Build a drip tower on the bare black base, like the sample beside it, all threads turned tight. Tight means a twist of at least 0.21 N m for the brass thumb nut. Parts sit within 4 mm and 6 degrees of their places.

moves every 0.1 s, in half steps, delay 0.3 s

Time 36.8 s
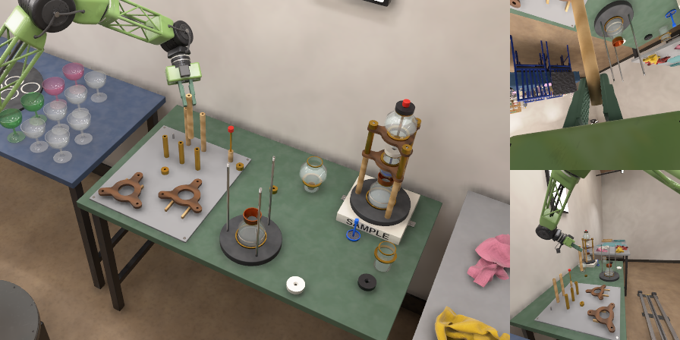C544 R459800629524562425595500530019e364702617

R538444413
R538444413
R538442413
R538442415
R538444415
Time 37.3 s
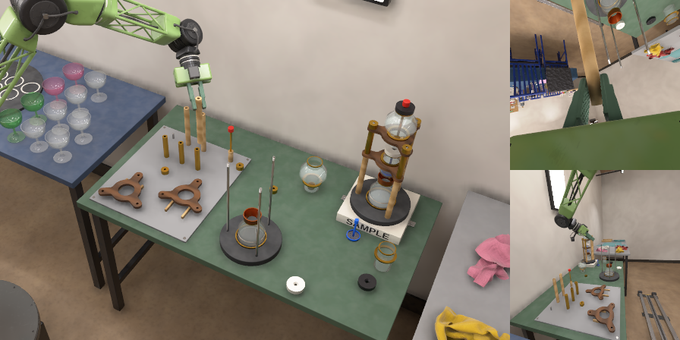C544 R469785606524562425595499530019e364694601

R536442413
R538444415
R538446417
R534452423
R526470437500500498500
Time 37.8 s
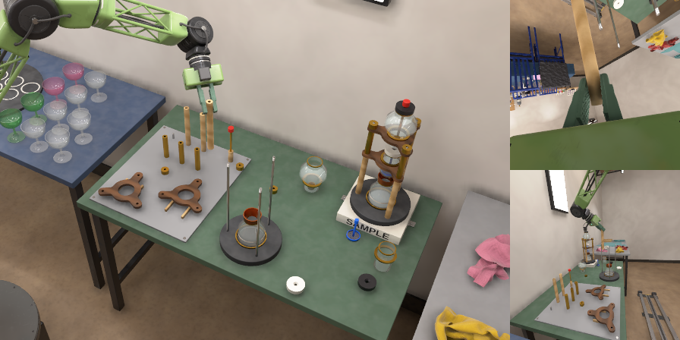C544 R479769582524562425595499530019e365689587

R519496454
R513522476
R504534492
R500526500
hold
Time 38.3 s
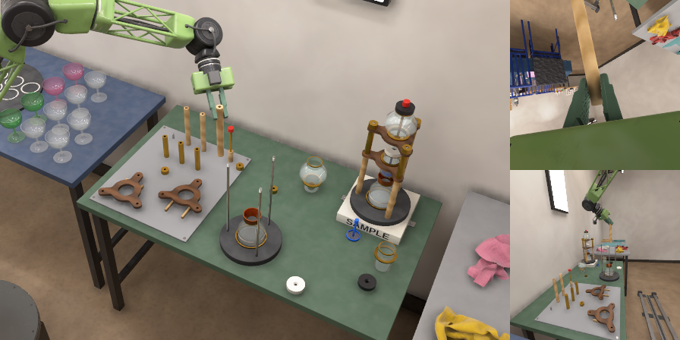C544 R487760564524562425595499530019e366688577

hold
hold
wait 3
R514500508
R526500517
R524510517
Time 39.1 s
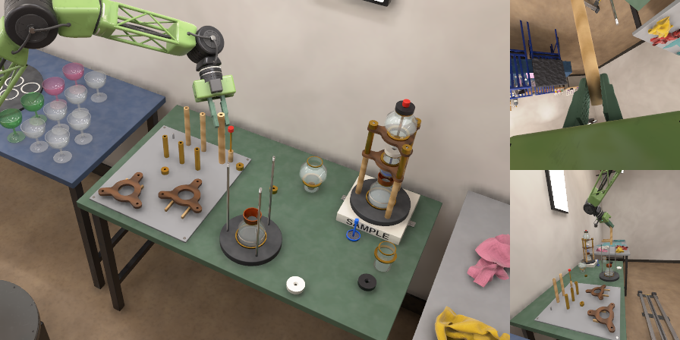C544 R488765563525562425595498530019e368689577

R514518510
R506522504
R502522502
R498514498
hold
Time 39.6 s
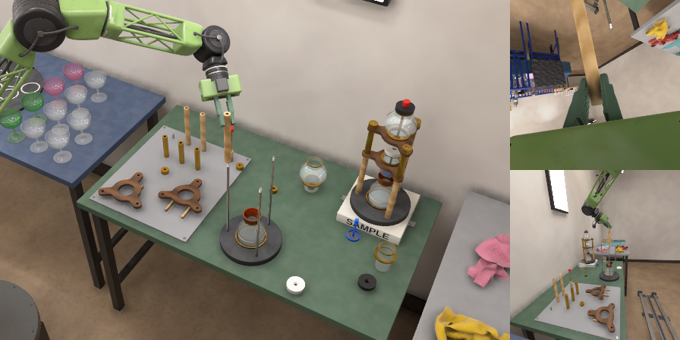C544 R492767565524562425595498530019e372692579

R500500500
hold
R500502500
R496508500
R494512500
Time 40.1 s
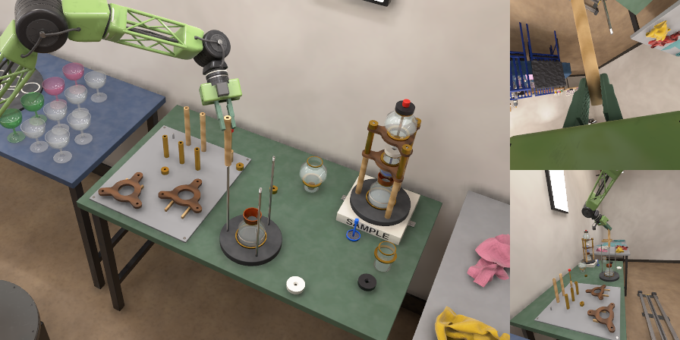C544 R492770566525562425595498530019e373693579

R496514500
R498516498
hold
hold
hold
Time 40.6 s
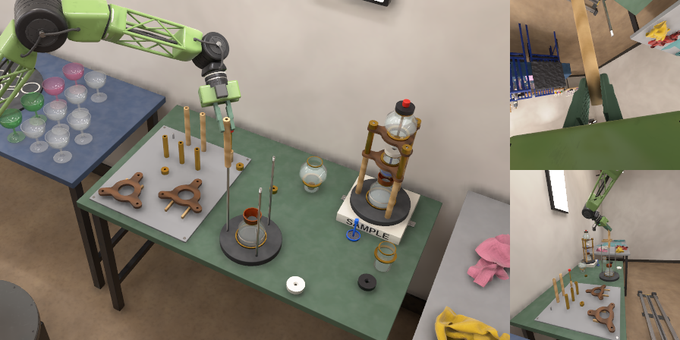C544 R492772566525562425595497530019e373693579

R504512502498500504500
R510526504496500506500
R508544504
R502554502
R500566500
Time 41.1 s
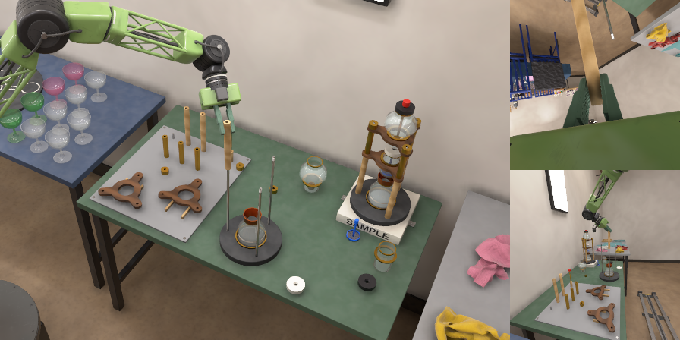C544 R492775566524562425595499530019e374694579

R502582500
R500586500
R500586500
R500588500502500500500
R500586500
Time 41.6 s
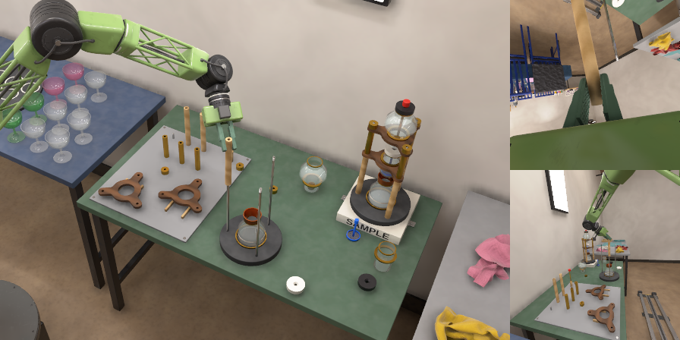C544 R493795566524561424595500530019e381701582

R500586500
R502586502
R502586502
R502588502
R502586500
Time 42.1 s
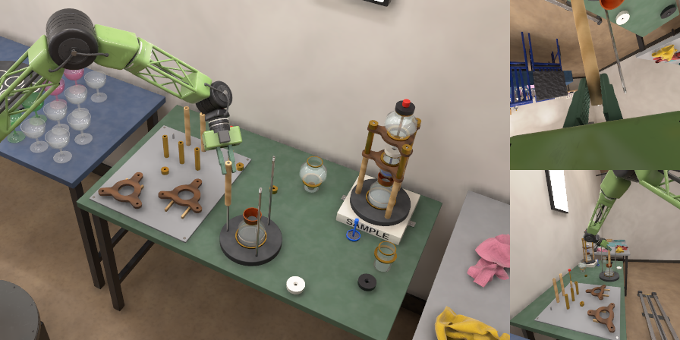C544 R493816566524561425595500530019e388709584

R500586500
R500578502
R500562502
R502542502
R502526500
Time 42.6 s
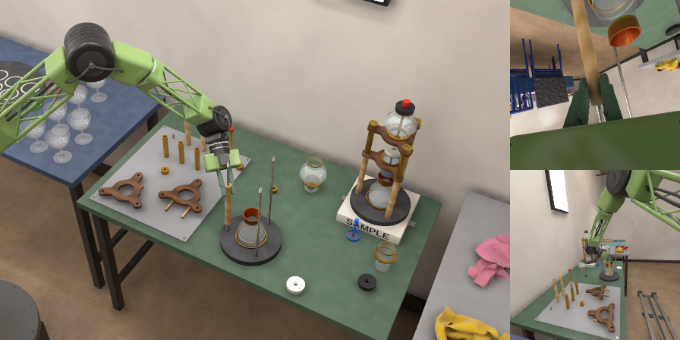C544 R493840566524561425595500530019e397720587

hold
R500504500
hold
hold
R502504500500500500519
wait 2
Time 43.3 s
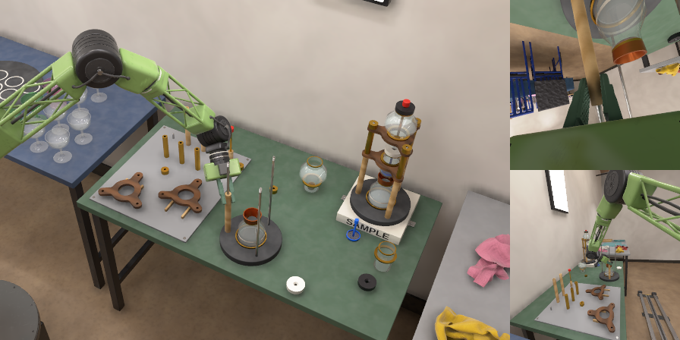C544 R493847566524561425595500530019e401726589

hold
hold
hold
hold
hold
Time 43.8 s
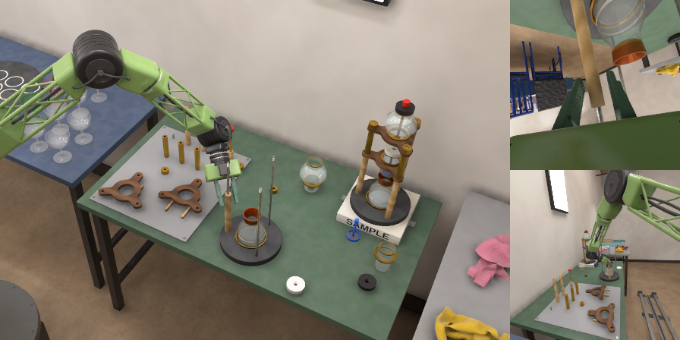C544 R493848566524561425595500530038e401726589

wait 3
R493494520
R487486542
R480480560
R476480567500500500504
R470480583
R463482599
R459484605
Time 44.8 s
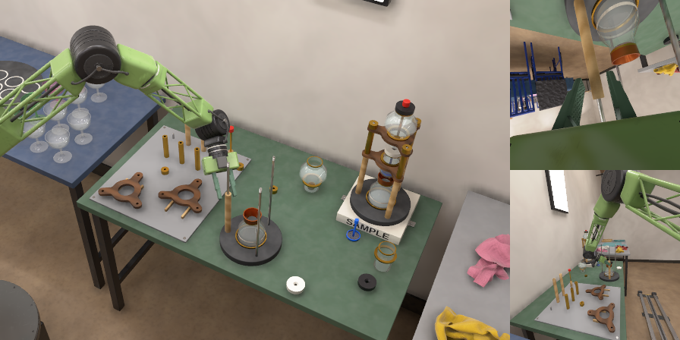C544 R491845574524561425595500530038e399725593

R459486603
R457488603
R457490605
R457488605
R457488605
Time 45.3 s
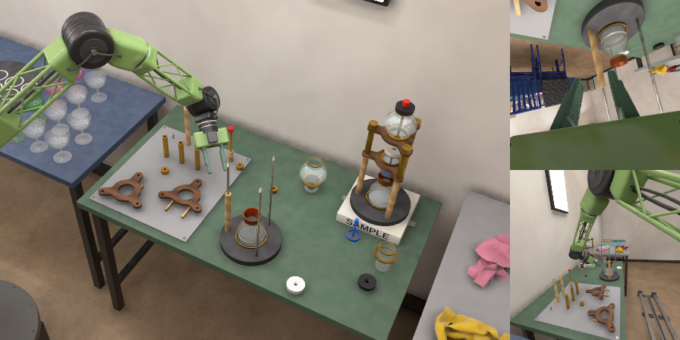C544 R481841599524561425595500530042e390723608

R457488605
R459490605
R459488603
R459490603
R457490603
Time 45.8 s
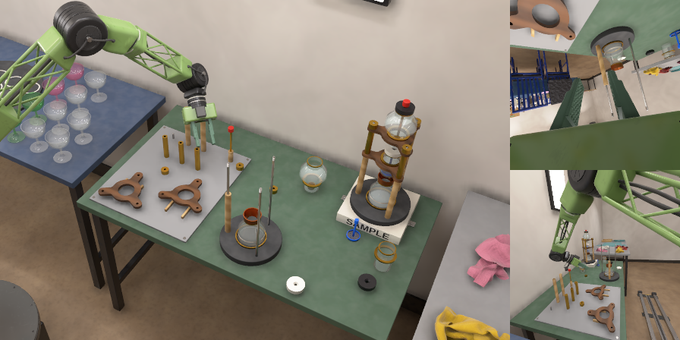C544 R470838628524561425595500530042e382724625

R457488605
R457488605
R459490601
R466500589
R470512571
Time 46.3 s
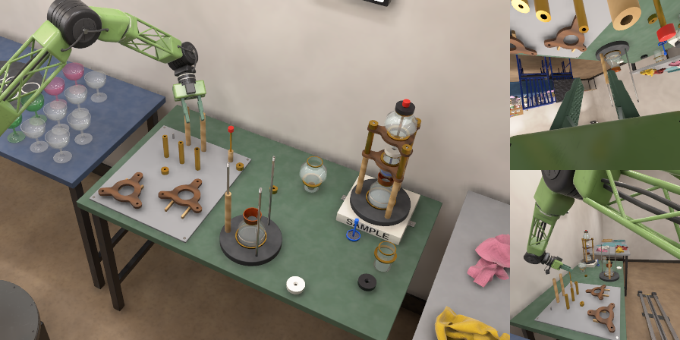C544 R458834656524561425595500530042e373729641

R483528544
R492538518
R500528504
hold
hold
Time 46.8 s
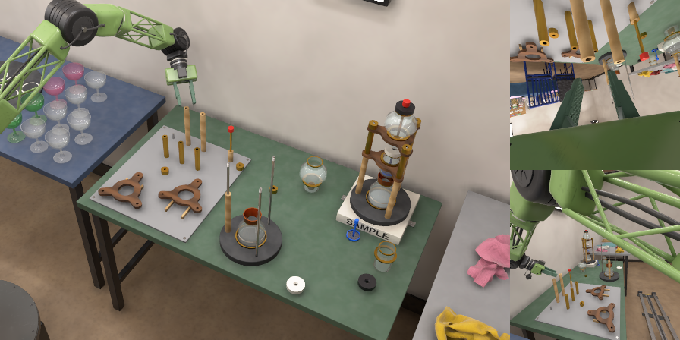C544 R450837678524561425595500530042e368738654

hold
hold
hold
R500516500500500500492
R500532500
R500544500500498502500
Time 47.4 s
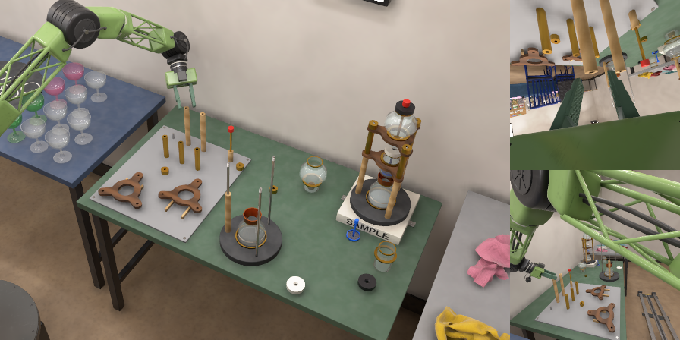C544 R450839678524561425595500530042e368739654

R500544500
R500536500
R500526500
R498512500
hold
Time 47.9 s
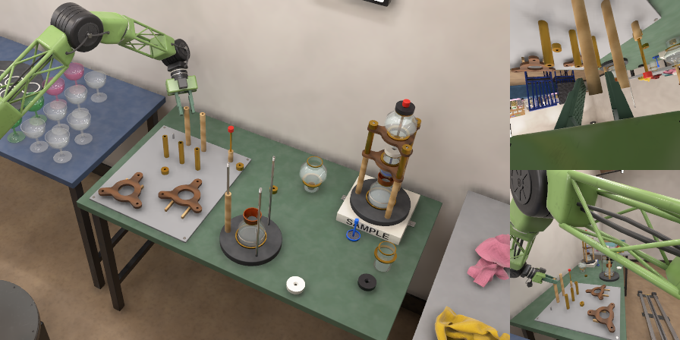C544 R450848678524561425595501531034e370743656

R500500500
R502500500500500500477
hold
R500500500
hold
hold
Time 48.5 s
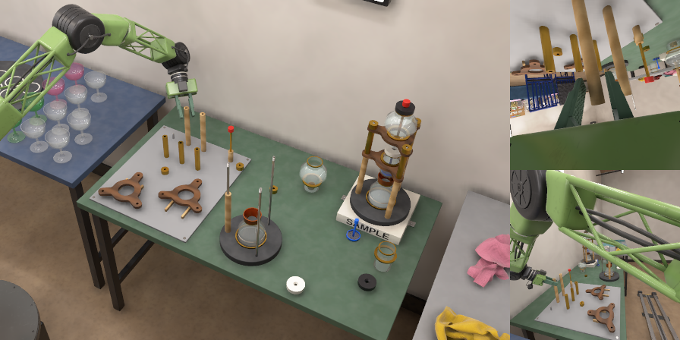C544 R450851678524561425595501531034e370745657

hold
hold
hold
R500482500
R500462500
R500444498
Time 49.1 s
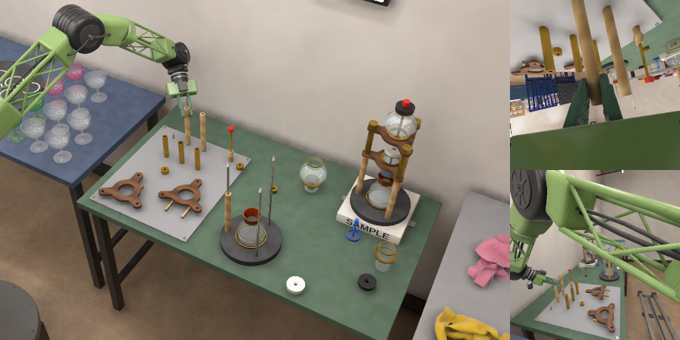C544 R450851678524561425595501531019e370745657

R504440492
R519434470
R535434447
R550434429
R554438423
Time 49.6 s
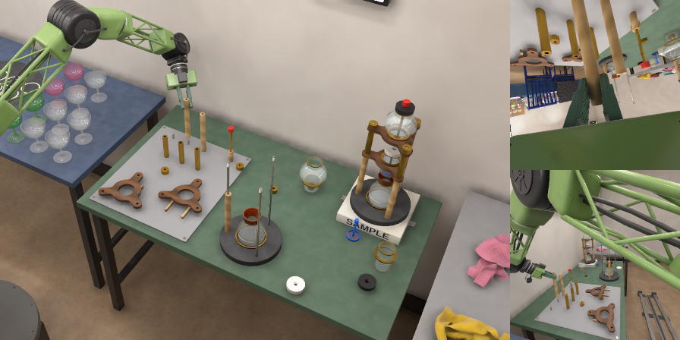C544 R450839677524562425595501531019e368739654

R556440421
R554440421500500498500
R554438421
R554438419
R556438419
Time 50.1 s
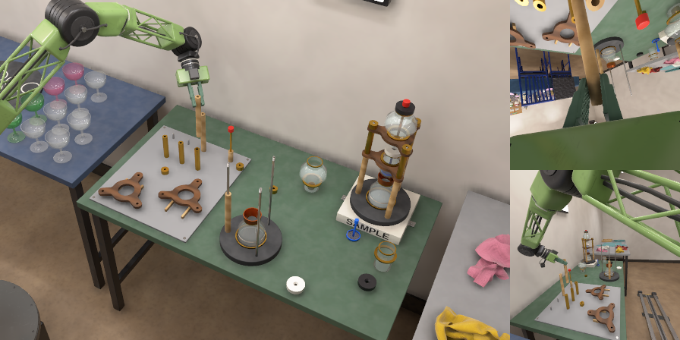C544 R464822657524562425595501531019e372727640

R556438419
R556440419
R554440419
R554440421500500498500
R556440421
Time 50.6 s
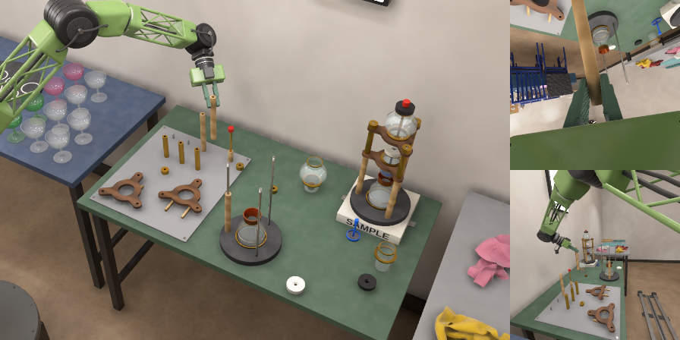C544 R480803633524562425595500531019e378717621

R554440419
R554438419
R554438421
R556440419
R556440419
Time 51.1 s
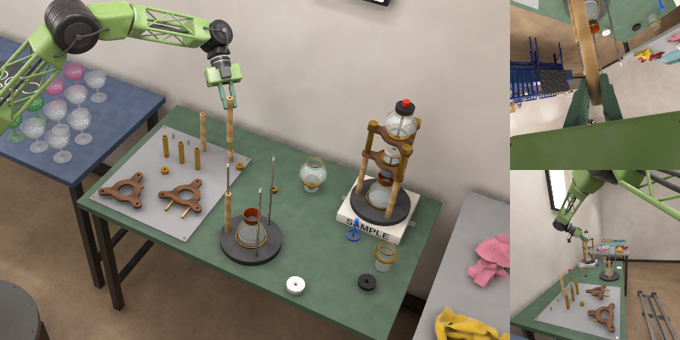C544 R493789614524562425595499531019e381713609

R556440419
R554440421
R554440421
R554442421500500498500
R552448425
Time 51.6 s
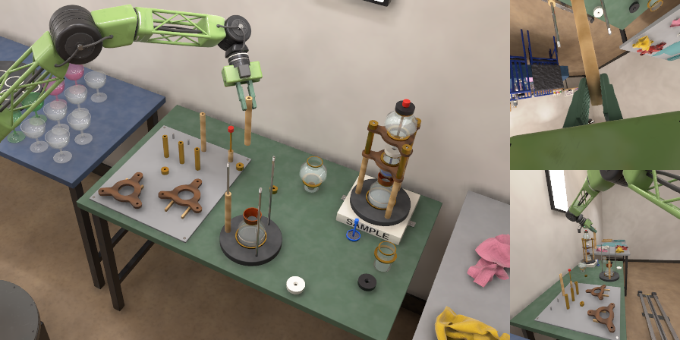C544 R510771590524562425595499531019e388713594

R542466439
R529490457
R517520476
R506534490
R502526500
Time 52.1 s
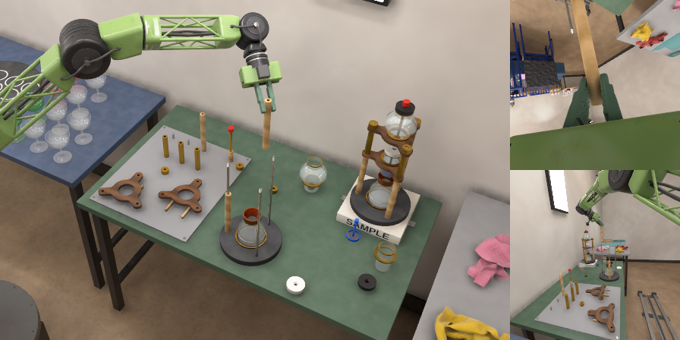C544 R521760572525562426595499530019e396718585

hold
hold
hold
R500500500
hold
hold
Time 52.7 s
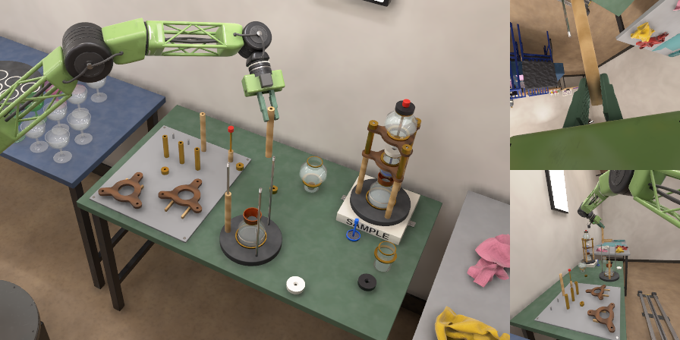C544 R522765571525562425595499531019e396719584

R512502510
R524504519
R524514519
R514518508
R506520502
R502522500
R500514500
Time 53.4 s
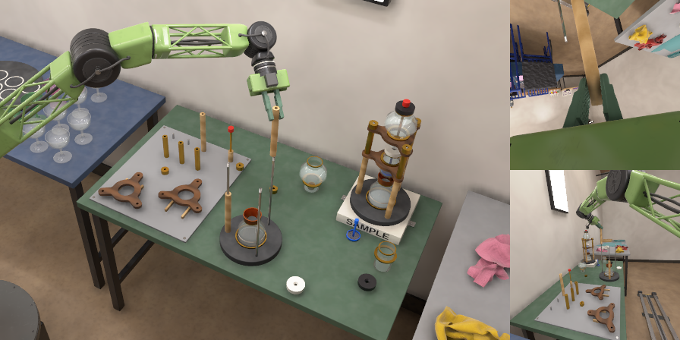C544 R526767574525562425595499530019e400724586

hold
hold
hold
R496506498
R492514498
R494516498
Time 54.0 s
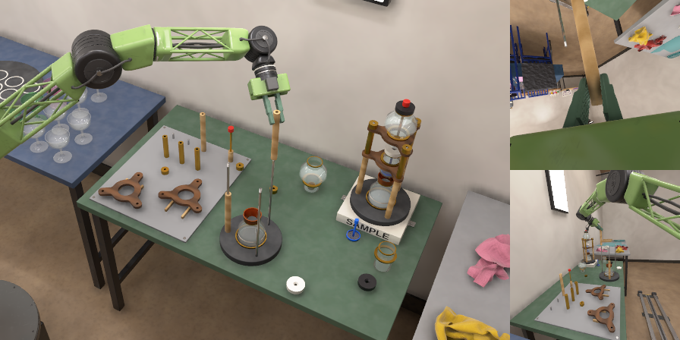C544 R527770574525562425595499531019e401725587

R496514500
R498508500
hold
hold
R504514502498500504500
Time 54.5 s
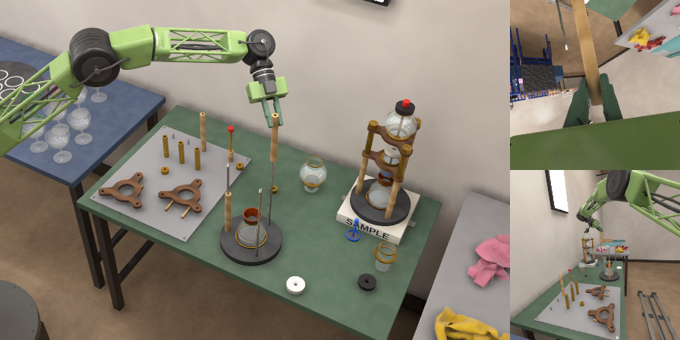C544 R526773574526562426595497531019e400724587

R508528504498500506500
R508544502
R502552500
R500566500
R500580502
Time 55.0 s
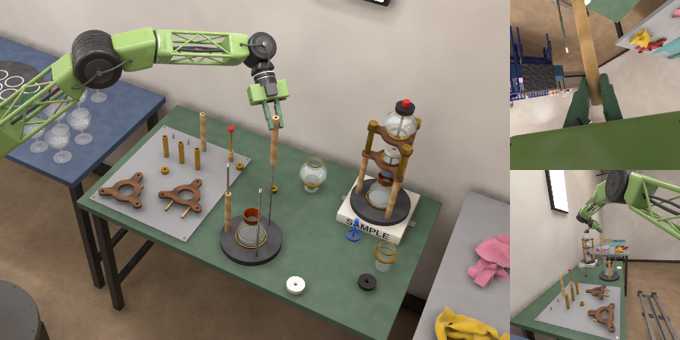C544 R527777574524561425595500531019e402727587

R500586500
R500586500
R500588500
R500588500
R500586500
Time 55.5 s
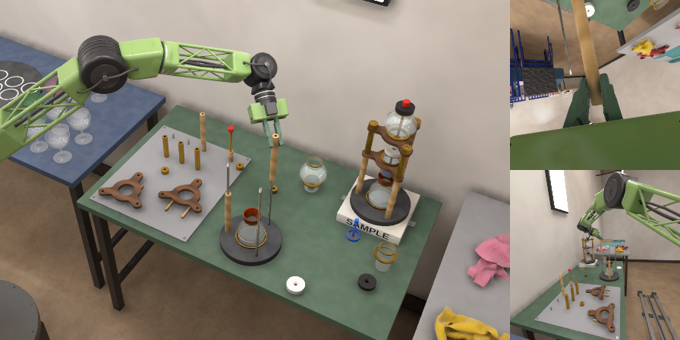C544 R527795574524561425595500531019e404731588

R500586500
R500586500
R500586500
R500588500
R500584500
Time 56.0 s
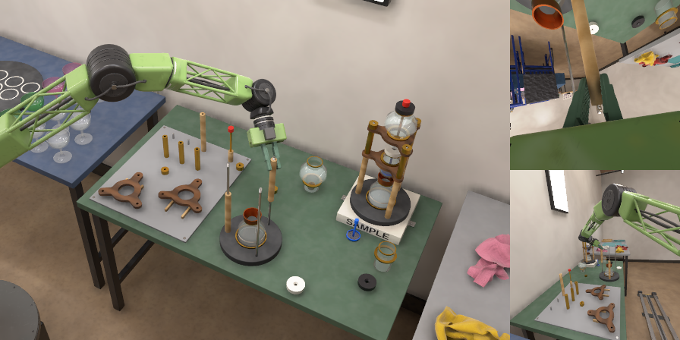C544 R527821574524561425595500531019e410741590

R500574502
R500562502
R500542500
R500528500
R500510500
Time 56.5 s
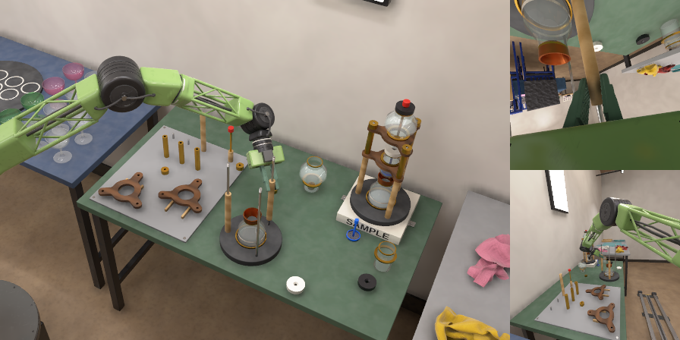C544 R527843574524561425595500531019e415751591

hold
hold
R500504500500500500519
hold
hold
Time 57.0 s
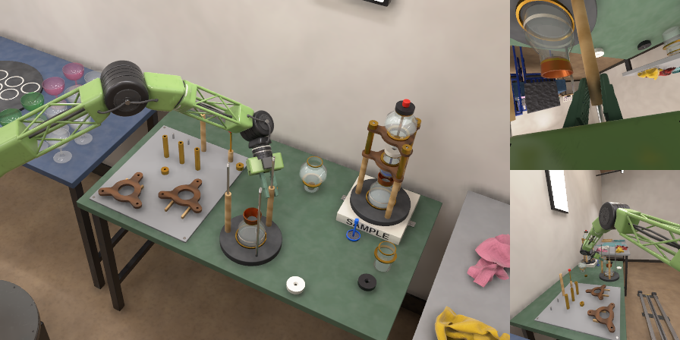C544 R527847574524561425595500531019e416753592

R500500500
hold
hold
hold
R500480500
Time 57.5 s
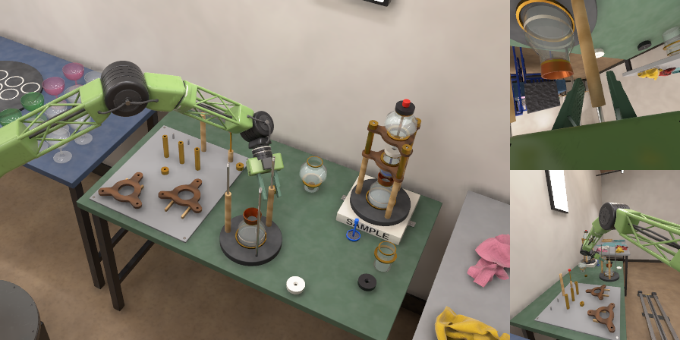C544 R527848574524561425595500531038e416753592

R500458500
R498440500
R500432500500500500504
R500416500
R500402500
R500394500
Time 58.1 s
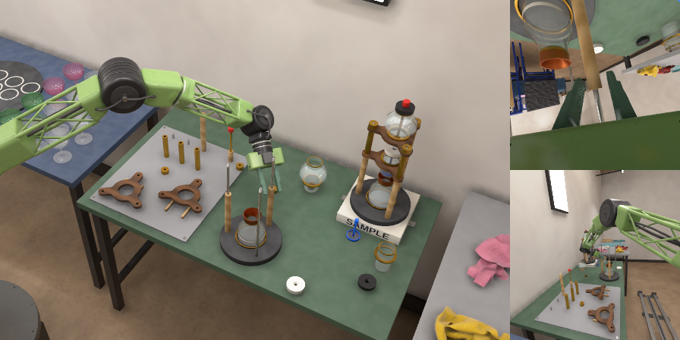C544 R527840575524561425595500531038e414749591

R500396500
R500396498
R500402498
R500424500
R500448500
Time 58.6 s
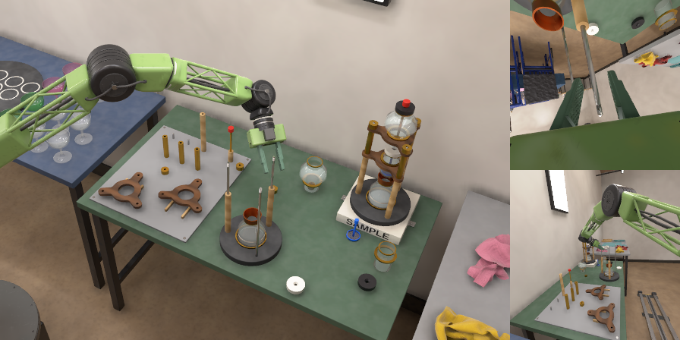C544 R527815575524561425595500531042e408737589

R502474500
R500492500
hold
R500500500
B500499499
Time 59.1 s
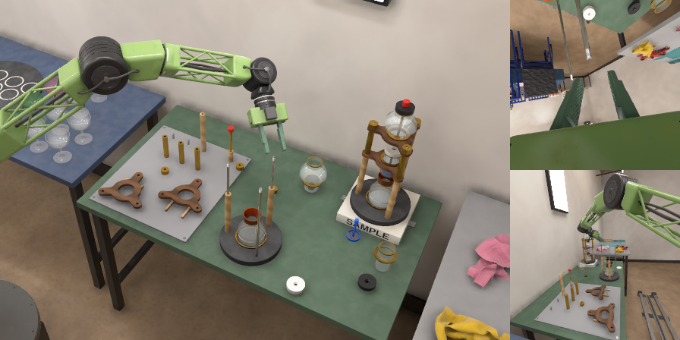C544 R527797574524561425595500531042e405731588

B500499489
B500500472
B500501459
B500501457
B499501469
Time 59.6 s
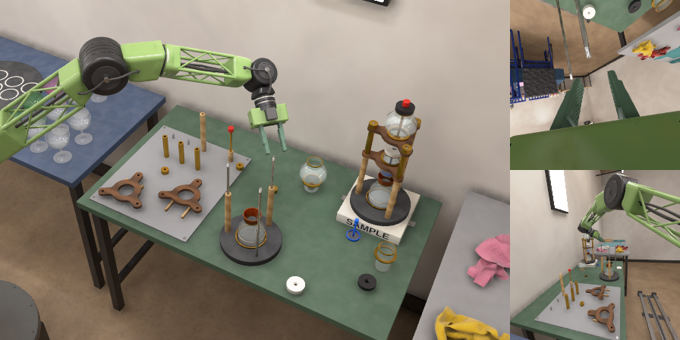C544 R528797572524561424595500530042e405731586

hold
hold
hold
hold
hold
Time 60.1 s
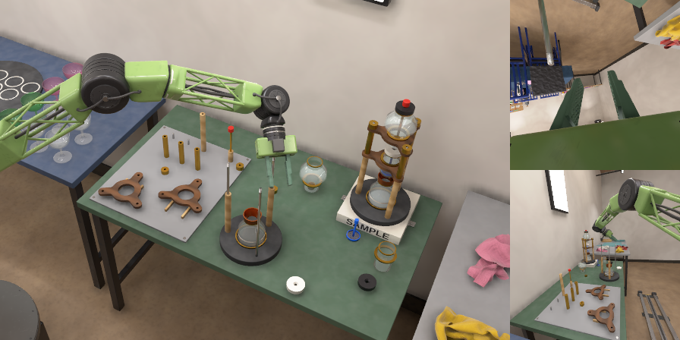C544 R530797539515561422598500518042e410731569

hold
R498484504
R494470512
R483478532
R475500551500498500500
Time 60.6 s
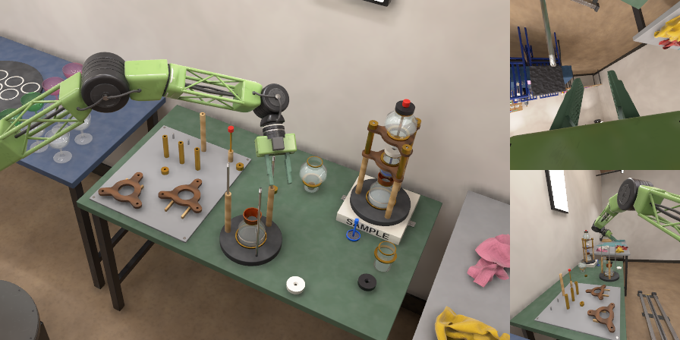C544 R530797540515561422598500519042e410731569

R466518571
R458526585500498500500
R454534591
R454536591500498500500
R454536591
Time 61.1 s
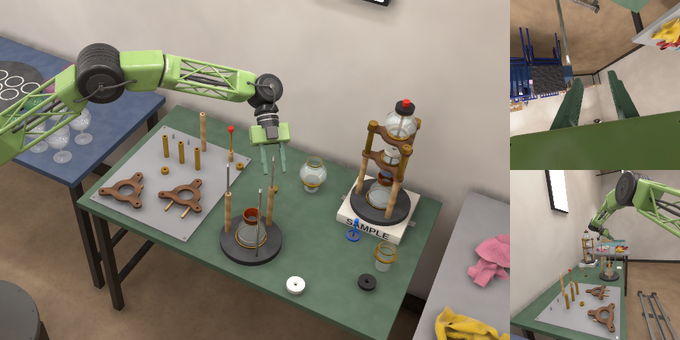C544 R524795550516561422598500520042e405727575

R454534591502498502500
R454534591502498502500
R456532591500498500500
R456536593500498500500
R454534591500498500500
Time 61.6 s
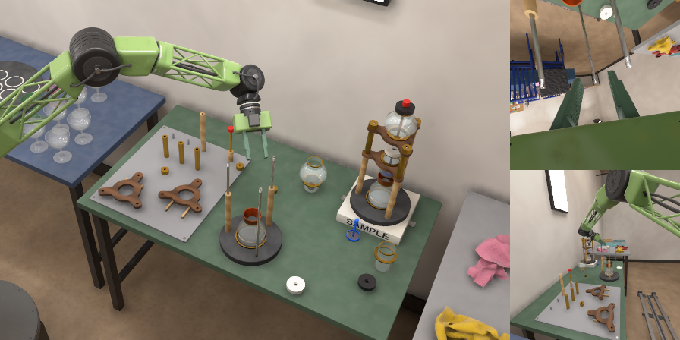C544 R511805578517561423598500522042e398724592

R454534591500498500500
R456534591502498502500
R454536591502498502500
R454536591500498500500
R456536593500496500500
